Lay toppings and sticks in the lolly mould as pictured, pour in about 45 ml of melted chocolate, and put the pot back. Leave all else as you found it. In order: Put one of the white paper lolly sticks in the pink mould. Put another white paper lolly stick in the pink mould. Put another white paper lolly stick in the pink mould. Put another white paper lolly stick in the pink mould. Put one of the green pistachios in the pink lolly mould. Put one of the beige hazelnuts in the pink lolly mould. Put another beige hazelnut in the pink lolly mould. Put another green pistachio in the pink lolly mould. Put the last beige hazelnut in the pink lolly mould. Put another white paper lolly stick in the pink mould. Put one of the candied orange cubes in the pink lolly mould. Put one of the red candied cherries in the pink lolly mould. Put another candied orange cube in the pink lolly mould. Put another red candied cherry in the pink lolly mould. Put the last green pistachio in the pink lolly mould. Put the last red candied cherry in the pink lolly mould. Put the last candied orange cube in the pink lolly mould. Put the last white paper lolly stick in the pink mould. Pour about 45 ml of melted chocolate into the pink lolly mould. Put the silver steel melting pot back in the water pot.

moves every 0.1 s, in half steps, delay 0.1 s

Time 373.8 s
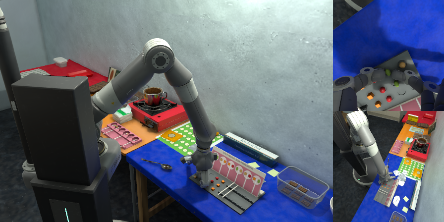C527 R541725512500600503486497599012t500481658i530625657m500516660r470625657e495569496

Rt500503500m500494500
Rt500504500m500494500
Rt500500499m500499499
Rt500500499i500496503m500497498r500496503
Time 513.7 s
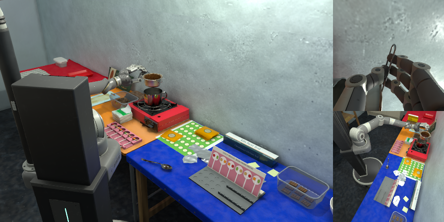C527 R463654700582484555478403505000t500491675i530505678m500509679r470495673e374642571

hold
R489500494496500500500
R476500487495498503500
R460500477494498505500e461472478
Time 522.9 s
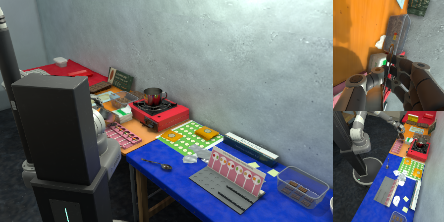C527 R394695660567546558523412542000t500491675i530504677m500509679r470496674e344609537

hold
hold
R502500499
R509502491
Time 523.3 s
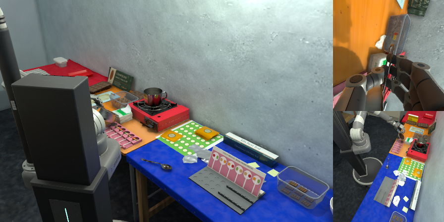C527 R394696660567546558523412542000t500491675i530504677m500509679r470496674e344609537

R517506481e498492492
R525508468e495492485
R533510462e490494478
R530506466e491496480
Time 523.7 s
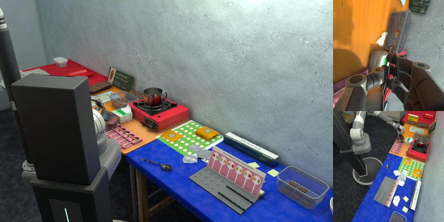C527 R398697656567546558523412542000t500491675i530504677m500509679r470496674e344609535

R522502476e494496487
R512500488e497498495
Re502494499
hold
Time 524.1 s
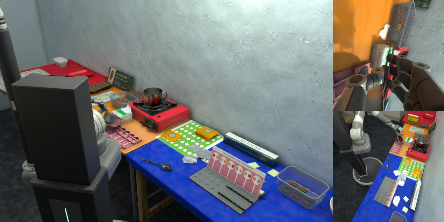C527 R402698651567546559523412542000t500491675i530504677m500509679r470496674e342608532

hold
hold
hold
hold
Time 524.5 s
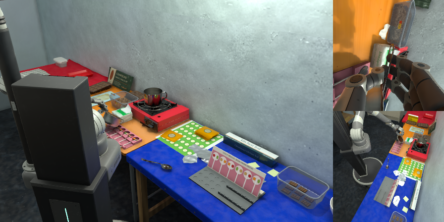C527 R402698651567546558523412542000t500491675i530504677m500509679r470496674e342608532

hold
hold
hold
hold
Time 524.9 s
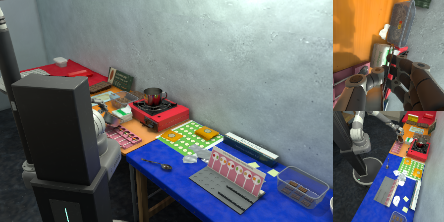C527 R402698651567546558523412542000t500491675i530504677m500509679r470496674e342608532

hold
hold
hold
hold
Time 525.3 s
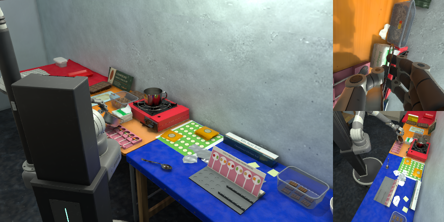C527 R402698651567546558523412542000t500491675i530504677m500509679r470496674e342608532

hold
hold
hold
hold
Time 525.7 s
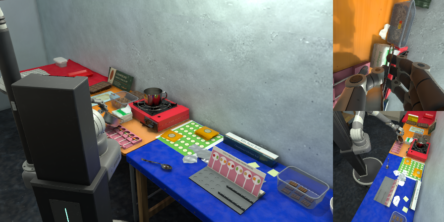C527 R402698651567546558523412542000t500491675i530504677m500509679r470496674e342608532

hold
hold
hold
hold
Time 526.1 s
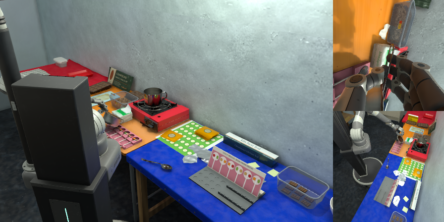C527 R402698651567546558523412542000t500491675i530504677m500509679r470496674e342608532

hold
hold
hold
hold
